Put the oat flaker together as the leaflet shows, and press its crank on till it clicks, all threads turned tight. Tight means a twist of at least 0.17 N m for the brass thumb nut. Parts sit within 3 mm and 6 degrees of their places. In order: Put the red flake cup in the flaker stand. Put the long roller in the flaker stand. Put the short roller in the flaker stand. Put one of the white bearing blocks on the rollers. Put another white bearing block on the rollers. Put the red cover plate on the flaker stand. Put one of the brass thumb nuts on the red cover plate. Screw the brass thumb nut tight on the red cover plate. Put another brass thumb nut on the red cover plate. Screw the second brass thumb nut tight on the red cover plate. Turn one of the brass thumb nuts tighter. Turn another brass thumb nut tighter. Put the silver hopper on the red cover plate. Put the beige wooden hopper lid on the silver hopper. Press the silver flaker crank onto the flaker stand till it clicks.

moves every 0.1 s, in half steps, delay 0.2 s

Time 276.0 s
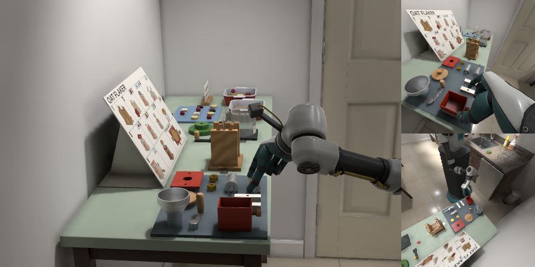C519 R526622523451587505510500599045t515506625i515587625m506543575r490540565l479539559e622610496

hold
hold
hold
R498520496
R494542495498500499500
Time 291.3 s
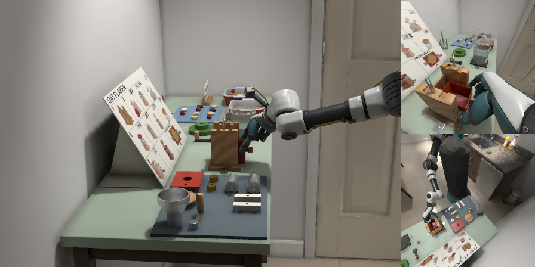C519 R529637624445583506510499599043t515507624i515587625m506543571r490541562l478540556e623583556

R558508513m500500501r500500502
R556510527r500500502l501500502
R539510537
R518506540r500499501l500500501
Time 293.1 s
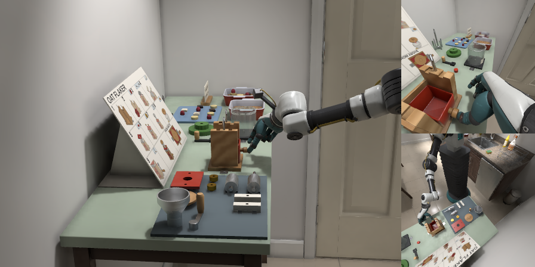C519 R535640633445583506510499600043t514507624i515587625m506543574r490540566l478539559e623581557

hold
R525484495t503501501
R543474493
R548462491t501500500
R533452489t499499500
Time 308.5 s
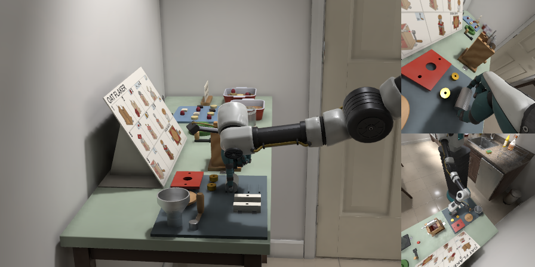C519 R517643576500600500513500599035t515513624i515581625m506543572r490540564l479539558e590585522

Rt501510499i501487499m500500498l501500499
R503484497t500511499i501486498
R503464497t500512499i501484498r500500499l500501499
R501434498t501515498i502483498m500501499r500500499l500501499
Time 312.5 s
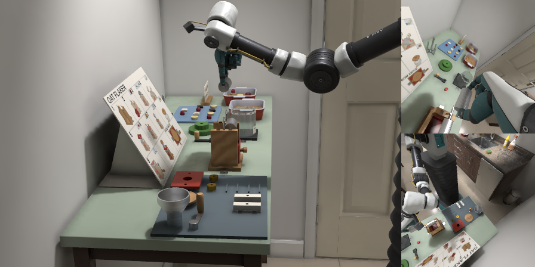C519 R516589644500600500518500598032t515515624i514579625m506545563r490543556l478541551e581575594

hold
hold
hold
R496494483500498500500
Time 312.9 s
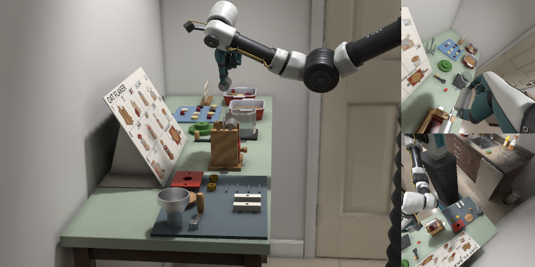C519 R516589644500600500518500598032t514515624i514579625m506545563r490543556l478541551e581575595

R487496457
R483518437500496500500
R484544436500496500500
R489566445500496500500t500532492i505468491
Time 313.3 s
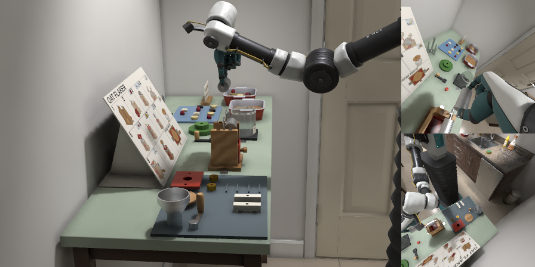C519 R515589642500600500517500599032t514515624i514579625m506545563r490543556l478541551e580575593

R493570459
R498560472499498502500
R500542479
R501518487t504532492
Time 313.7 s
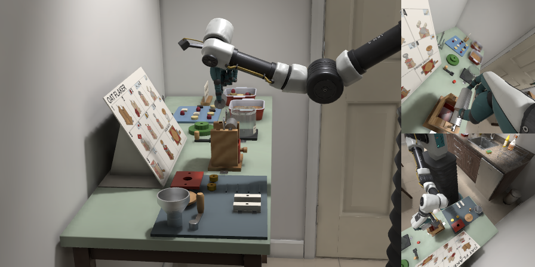C519 R512601631500600500515500599032t512515624i515579625m506545563r490543556l478541551e582581586

R504508493
hold
hold
hold
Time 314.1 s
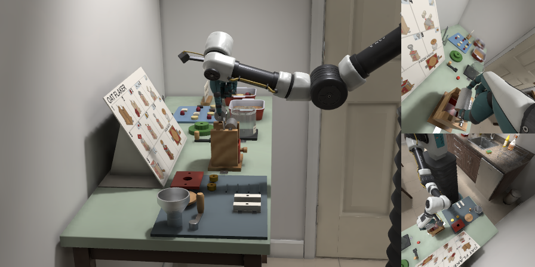C519 R512608628500600500514500599032t512514624i515579625m506545563r490543556l478541551e583584584

Rt505532492i503469492
R503490497
hold
hold
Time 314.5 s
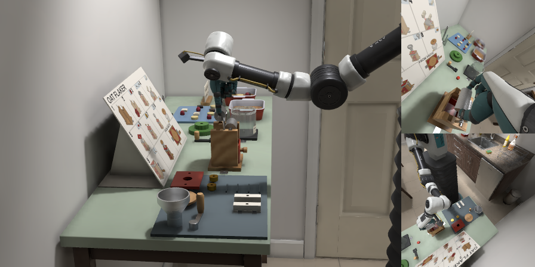C519 R512608628500600499514501599033t513514624i515579625m506545563r490543556l478541551e583584584

hold
R498510490503500500500
R496526486
R496536486503500500500
R501530493503500500500
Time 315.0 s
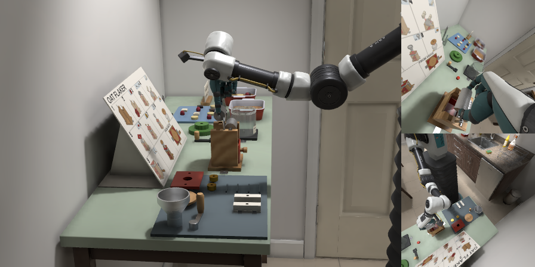C519 R511608628500600500514500599033t514514624i514579625m506545563r490543556l478541551e583584583

R503524497
R504520498t503525495i503476495
Rt501509499i501492499
R503500497t500499500i500501500
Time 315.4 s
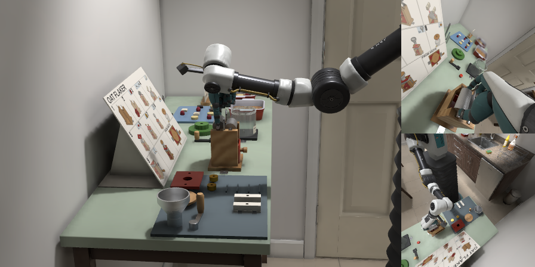C519 R511616627500600502514498599033t514514624i514579625m506545563r490543556l478541551e584586581

Rt500497500i500503500
Rt500495500i500504500
Rt500491500i500508500m500499505r500500503l500499503
Rt500495500i500505500m500498507r500499504
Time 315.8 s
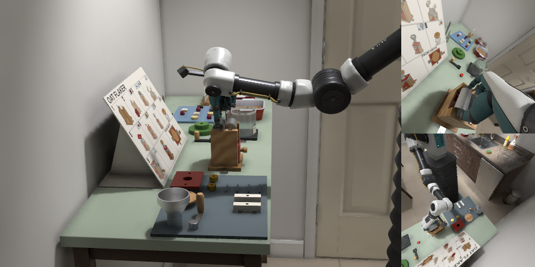C519 R511617627500600502514498599037t514512624i515582625m506545563r490543556l478541551e584586581

Rt501498500i501501500m500498507r500498507l501498506
Rt501501500i500499500m500500506r500499504l501499503
Ri500499500r499501503
Rt500501500m500501503r500500502l500500502
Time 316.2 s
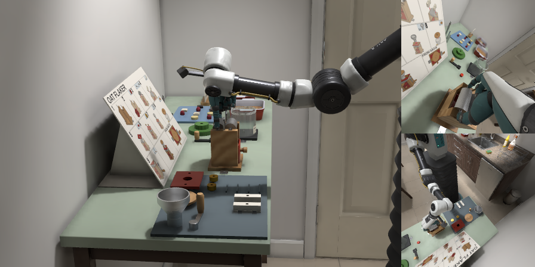C519 R511618627500600502514498599044t515506624i515587625m506543570r490541562l478539556e584586581

Rr500500502
hold
Rr500499501l500500502
Rr500499501
R501492498r500499501l501500501
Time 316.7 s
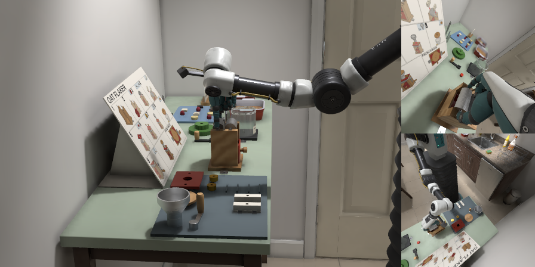C519 R511618627500600502514498599043t515507624i515587625m506544574r490541565l478539559e584586581

R492470501
R483444501t500494500i500506500
R478420494499496502500t500491500i500509500
R482414484497490503500i500507500
R498436466495478506500
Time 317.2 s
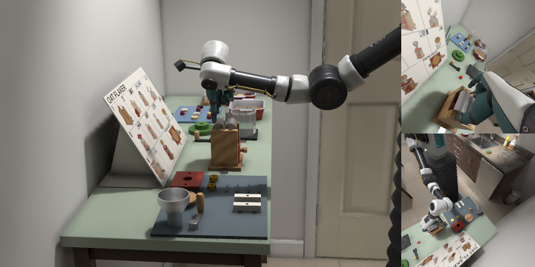C519 R508609627500600501513499599051t515502625i515592625m506544574r490540566l479539559e580581581

R512470450494468510500t500499500
R523498440491462511500
R523506438489460512500
R523508438489460512500
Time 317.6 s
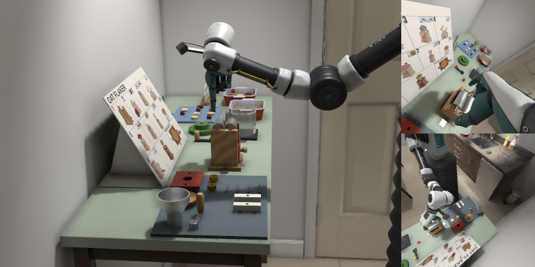C519 R508602618495600497494503600056t515498624i515595625m506544574r490540566l479539559e584586580

R521510439491462511500
R521512439491462511500
R521514439491462511500
R521514439489462512500
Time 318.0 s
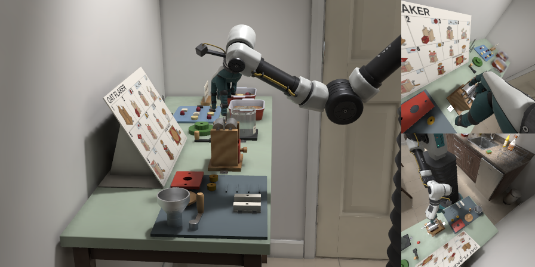C519 R512604606489599488468508594056t515498625i515595625m506544574r490540566l479539559e594596581

R521516439489460512500
R521518439489460512500
R523522438491460511500
R520524438491462511500
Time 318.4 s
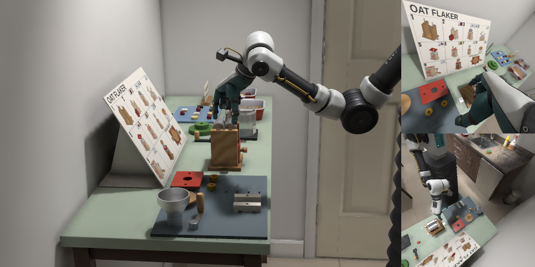C519 R515607596486597480446510584056t515498625i515595625m506544574r490540566l479539559e602601581

R520526438489462512500
R520526438489462512500
R521528439489462512500
R519530439491462511500
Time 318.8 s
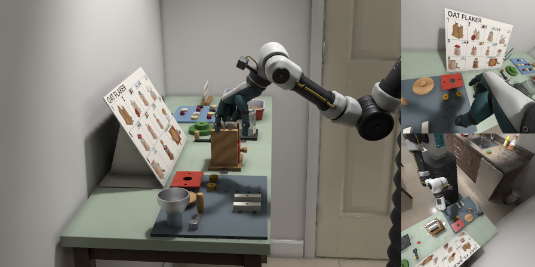C519 R518613583485594470426510566056t515498625i515595625m506544574r490540566l479539559e612606582

R519534439491460511500
R519536439489460512500
R519538439489462512500
R519540439489462512500
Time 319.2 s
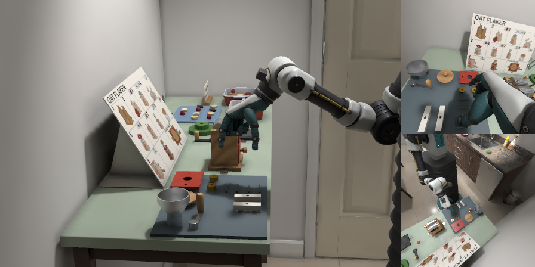C519 R522619571488591461410507543056t515498625i515595625m506544574r490540566l479539559e622609582

R517540441491464511500
R515536452492470509500
R510530464495478506500
R506516481497488503500
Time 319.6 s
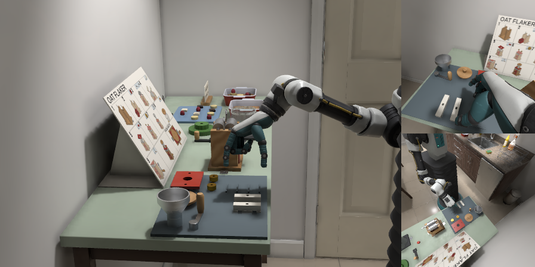C519 R526627559492587452402502519056t515498625i515595625m506544574r490540566l479539559e629611581

R502504491499496502500
hold
hold
hold
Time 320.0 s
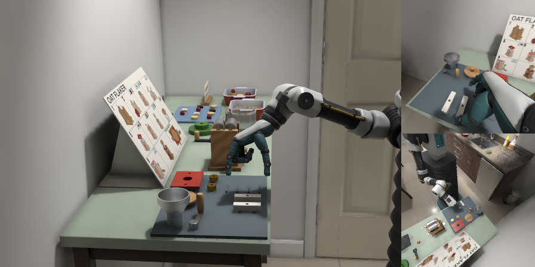C519 R527630556494586450401500512056t515498625i515595625m506544574r490540566l479539559e631612580

hold
R500500497
hold
R498500499
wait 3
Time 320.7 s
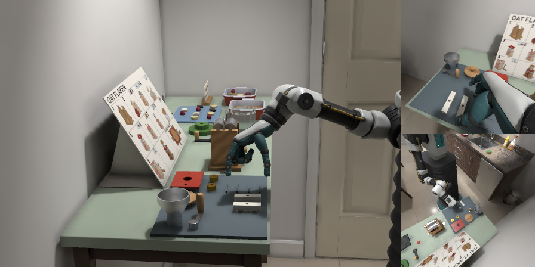C519 R526631556494586450401500512056t515498625i515595625m506544574r490540566l479539559e631612580

R501522493
R502546489
R502564489
R501562490
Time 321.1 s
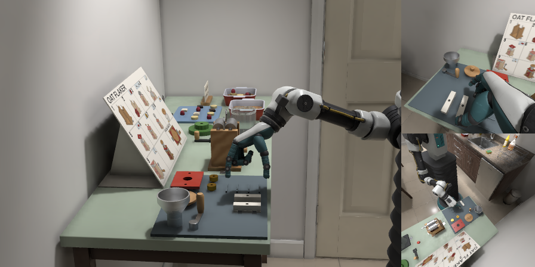C519 R526635555494586450401500512056t515498625i515595625m506544574r490540566l479539559e632612578

R501552493
R501538496
R501520498
hold
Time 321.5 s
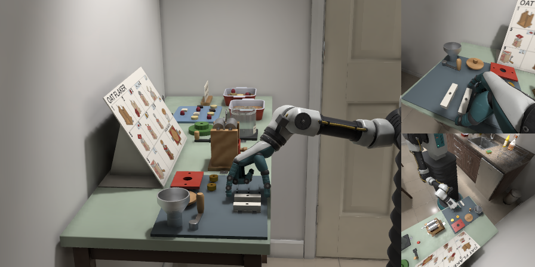C519 R526646554494586450401500512056t515498625i515595625m506544574r490540566l479539559e634613575

hold
Rt500504500i500495500
hold
Rt500504500i500496500
Rt500504500i500495500
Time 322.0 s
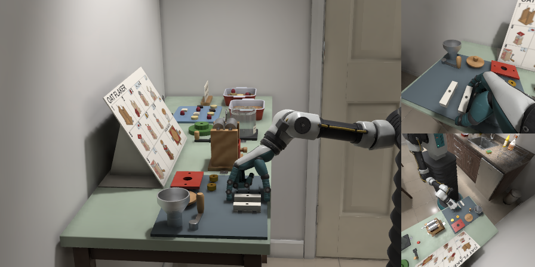C519 R526647554494586450401500512055t515499625i515594625m506544574r490540566l479539559e634613574

Rt500504500
Rt500504500i500495500
Rt500504500i500495500
Rt500501500i500499500
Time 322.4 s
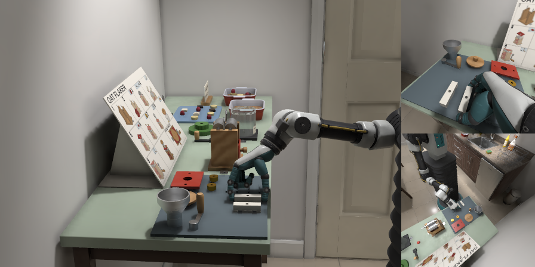C519 R526647554494586450401500512045t515505625i515586625m506544574r490540566l479539559e634613574

Rt501509500i501492500m500500499r500500499l500500499
Rt501517499i502483499m500500497r500500497l500500497
Rt501522498i502478498
Rm500500497r500500497l501500497
Rt501523498i501477497m500500497r500500497
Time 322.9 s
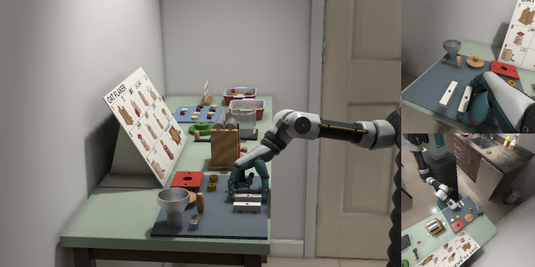C519 R526647554494586450401500512042t515507624i515585626m506544571r490540563l479539557e634613574

Rm500500497l501501498
Rm500500497r500500497l500500498
hold
R500486497m500500497r500501497l500500498
R501466498
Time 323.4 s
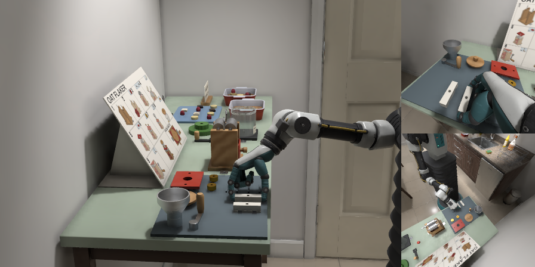C519 R526647554494586450401500512042t515507624i514584625m506544568r490540560l479540554e634613574

R500438503m500500497l500501498
R501416511
R498406527m500501498r499501499l500501499
R492408549
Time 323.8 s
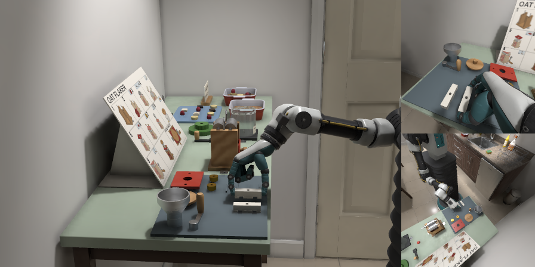C519 R527642554494586450401500512042t515507624i514584625m507544565r491541557l479540552e633613576

R488418569
R484428582r500502499l500501500
R482436588
R481440592
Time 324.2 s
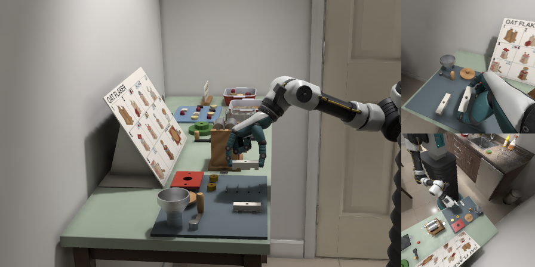C519 R525625563494586450401500512042t515507624i514584625m506545563r490542556l478541551e629608591

R481446595
R481450598500502500500
R481458598
R480464599
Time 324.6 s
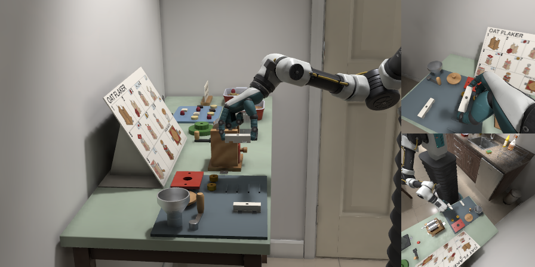C519 R522613582494586450401500512042t515507624i514584625m506545563r490543556l478542551e627592616

R480472602
R480478599502502501500
R482488588
R486496568
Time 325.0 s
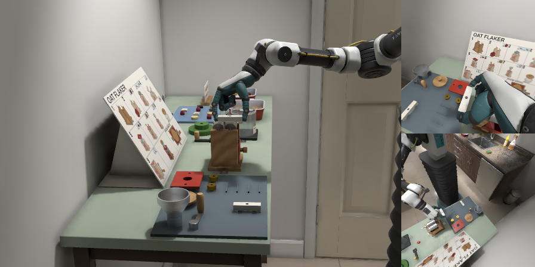C519 R517606604494586450401500513042t515507624i514584625m506545563r490543556l478542551e625571632

R492500543
R497500519
hold
hold
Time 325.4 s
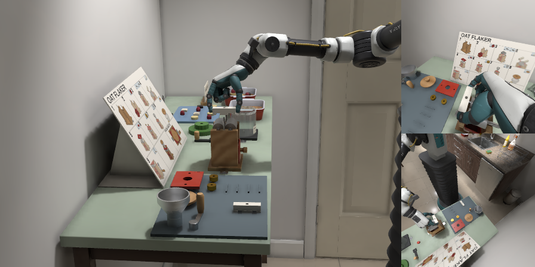C519 R514606617493587450401499513042t515507624i514584625m506545563r490543556l478542551e623568632

hold
hold
R501506496501500498500
R500514494504500498500
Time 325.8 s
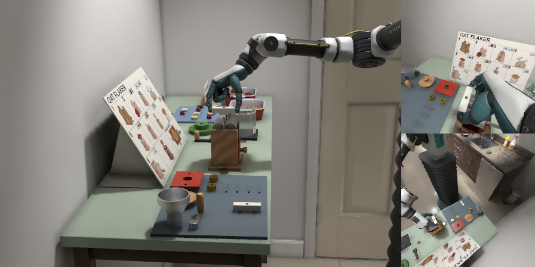C519 R515606617493587451401499513042t515507624i514584625m506545563r490543556l478542551e623569632

R500518494
R500514497
R501508498
hold
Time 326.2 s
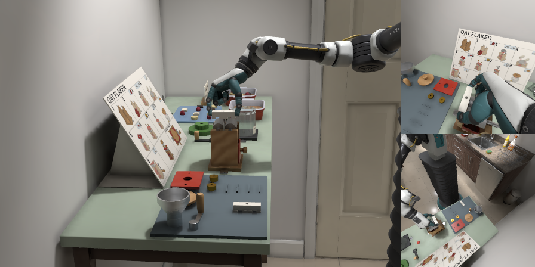C519 R514609617494587452401500513042t515507624i514584625m506545563r490543556l478542551e623571631

hold
hold
R501510496
R501526496
R501532496
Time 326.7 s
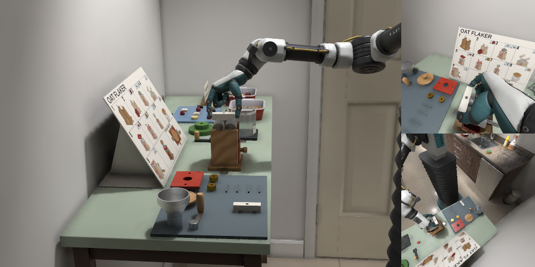C519 R514610617494588452401500513042t515507624i514584625m506545563r490543556l478542551e623572630

R503528497t500523498i503477497
R501516496
hold
hold
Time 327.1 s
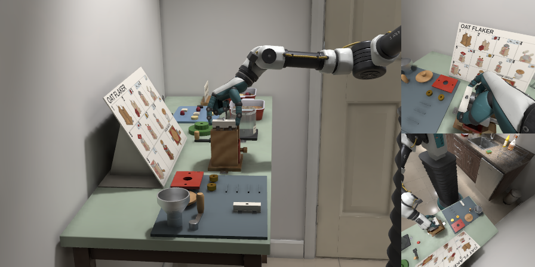C519 R514616617494587452401500513042t514507624i515584625m506545563r490543556l478542551e622576628

hold
Rt503523498
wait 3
R501500498t504523498i501477497
R501506498t504517499i501483499
Rt500506500i500494500
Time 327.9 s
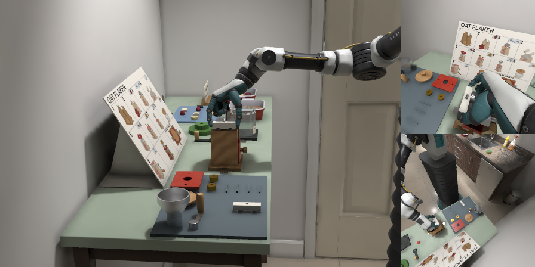C519 R514617617494588452401500513042t513507624i516584625m506545563r490543556l478542551e622577627

R501502496t498499500i500501500
Rt498497500i500503500
Rt500495500i501505500
R501498498t501494500i501507500m500499505r500498504l501498503
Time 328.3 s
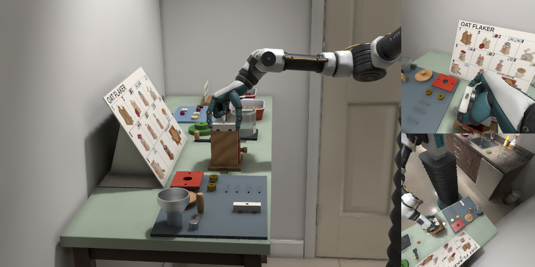C519 R514618617494587452401500513045t513506624i515586625m506545563r490543556l478542551e622577627

Rt502497500i500504500m500498507r500499503l500499503
Rm500498507r500498506l500498505
Rt501501500m500500506r500499504l500499503
Rr500500504
